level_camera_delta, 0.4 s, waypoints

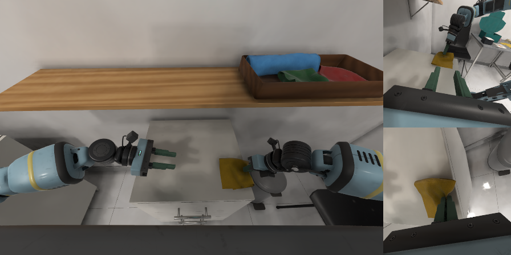R 238 534 229, -34 92 20, 94 35 0, 3. L -68 412 209, 95 31 2, 1 4 -100, 34. Base. Head 0 49. Camera 1323, 0 75 66, 100 0 0

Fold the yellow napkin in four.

R507508500500500508501 B500500500 E500499
